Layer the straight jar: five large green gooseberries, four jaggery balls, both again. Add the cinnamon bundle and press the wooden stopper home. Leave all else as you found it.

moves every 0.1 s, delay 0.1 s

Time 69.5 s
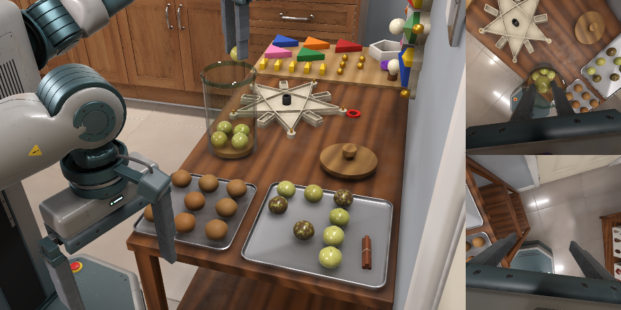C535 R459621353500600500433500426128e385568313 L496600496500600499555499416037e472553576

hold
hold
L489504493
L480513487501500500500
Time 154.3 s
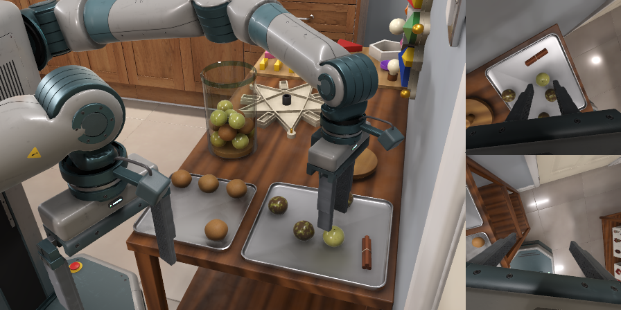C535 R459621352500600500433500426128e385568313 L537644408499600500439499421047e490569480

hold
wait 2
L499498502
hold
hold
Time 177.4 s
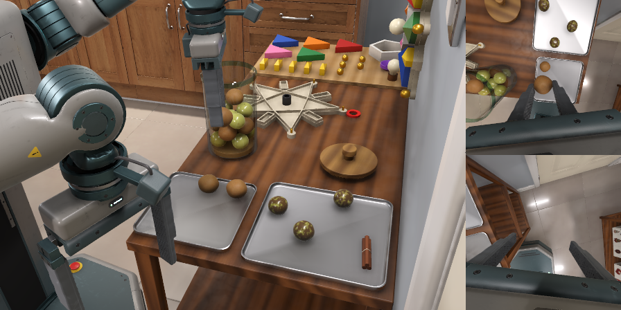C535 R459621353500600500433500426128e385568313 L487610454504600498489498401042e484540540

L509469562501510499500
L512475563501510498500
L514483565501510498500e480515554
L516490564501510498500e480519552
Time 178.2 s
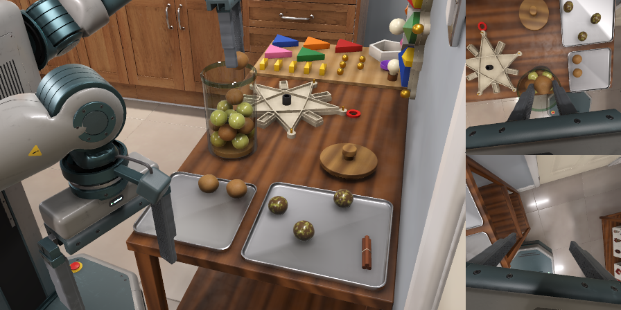C535 R459621353500600500433500426128e385568313 L497601490507600497470499405042e472549573

hold
hold
hold
hold
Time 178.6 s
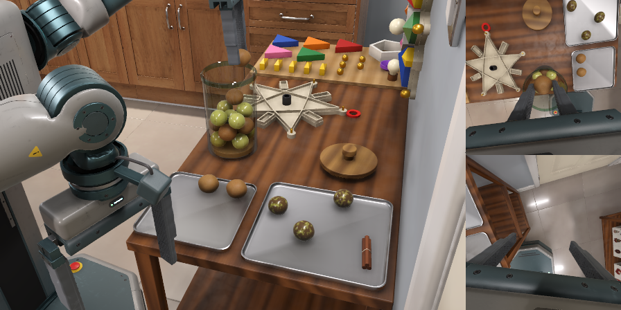C535 R459621353500600500433500426128e385568313 L497600491507600498469500405042e472550574

hold
hold
L498499499
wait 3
L499514499
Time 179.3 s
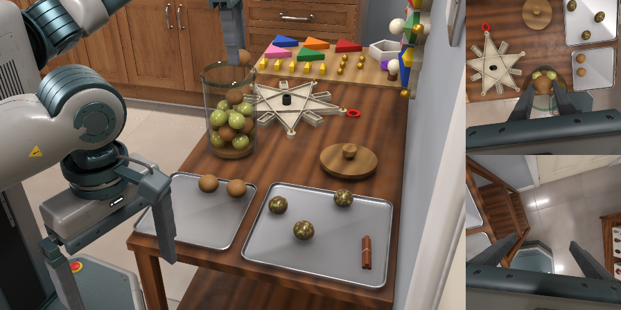C535 R459621353500600500433500426128e385568313 L497601491507600498469500405042e472549574

L500530499
L501546499
L502553500
L502550500e506520502
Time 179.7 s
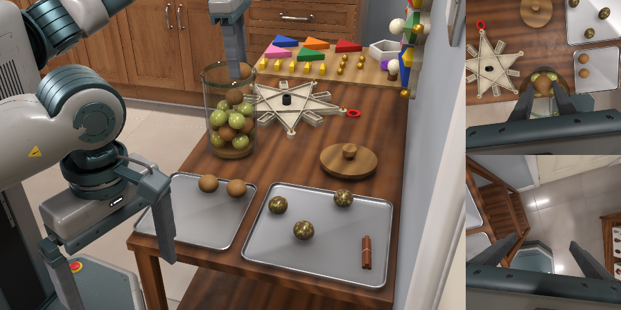C535 R459621353500600500433500426128e385568313 L498613491507600498470500405042e474555574

L501542499e505516501
L500527499499501500500e503510500
L499514499499501500505
hold
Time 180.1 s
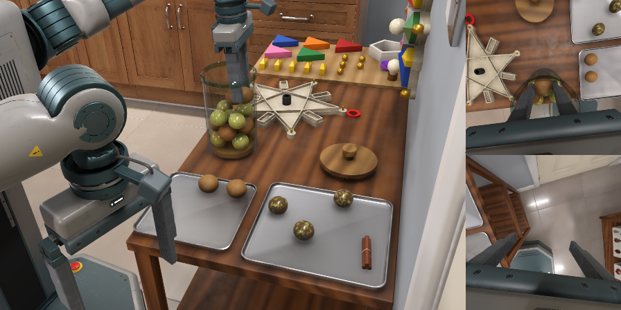C535 R459621353500600500433500426128e385568313 L498624490507600498469500405047e475559575

L498501500500500500500
L499500500
hold
hold
hold
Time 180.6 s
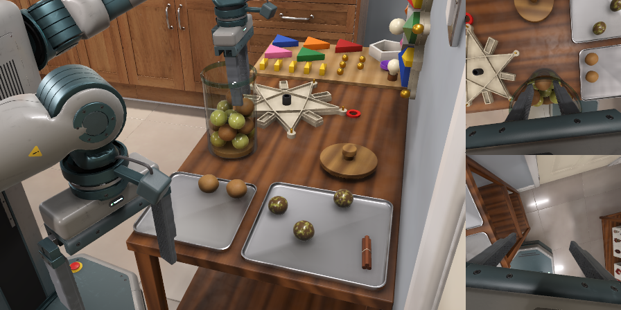C535 R459621353500600500433500426128e385568313 L498625490507600498469500405047e475559575

L497483501
L496466501
L495448501
L494441499e496474492
L493444484501506500500
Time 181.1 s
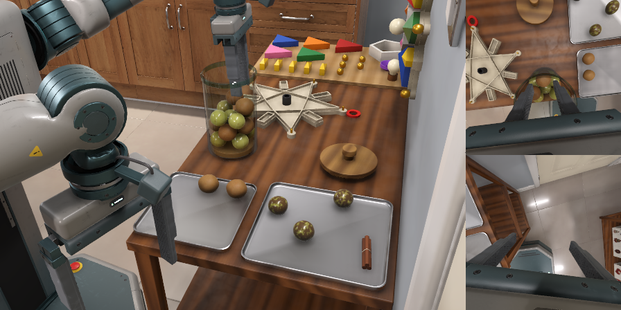C535 R459621353500600500433500426128e385568313 L497614491507600497469500405047e473555575

L493454467502513501500
L492472449502519501500
L491490439502522501500
L490510438502523501500e525489443
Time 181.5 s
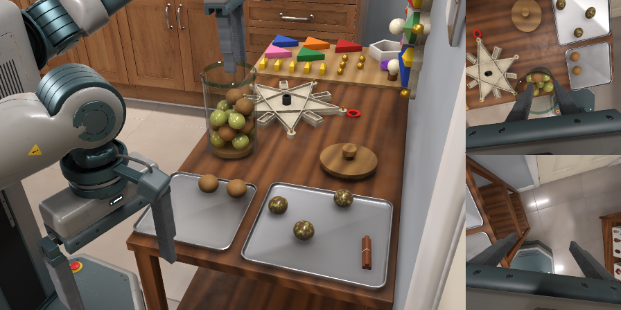C535 R459621353500600500433500426128e385568313 L495600480506600498456501410047e478545562

L492527441502523501504e525498445
L494541450501523502500e524510451
L497551457501523502500e523519458
L499557463500523502500e522526463
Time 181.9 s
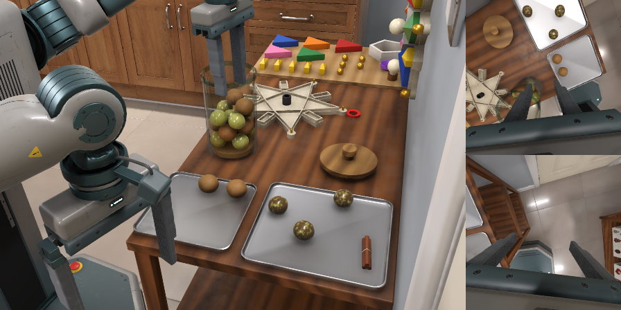C535 R459621353500600500433500426128e385568313 L493609462503600500434502425051e485546545

L500559466500523501500e521530465
L499560469500522501500e519531468
L499559473500521501500e517533470
L499554480500519501500e514532476
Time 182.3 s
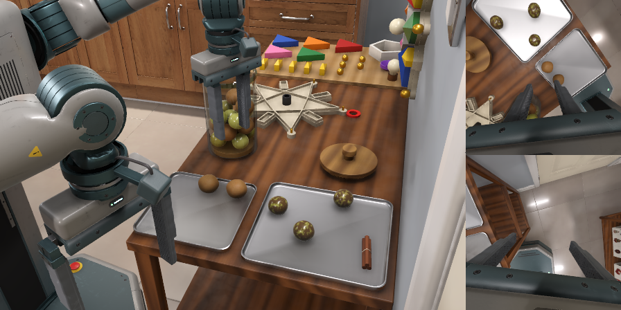C535 R459621353500600500433500426128e385568313 L493628451501600500418501443051e491556534

L499546487500516501500e510526483
L499530493499511501500e506518490
Le503510495
L499504499
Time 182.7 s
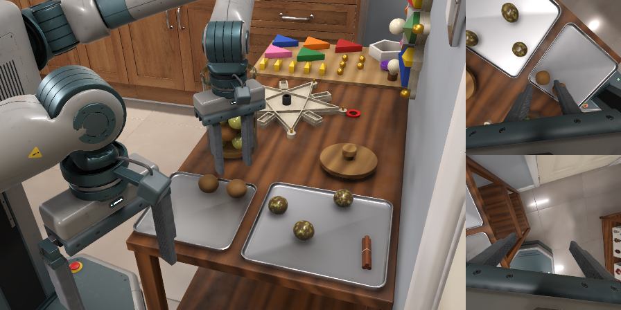C535 R459621353500600500433500426128e385568313 L493643446500600500409500458051e493562530

hold
hold
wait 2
L500512502
L500524502501500499500
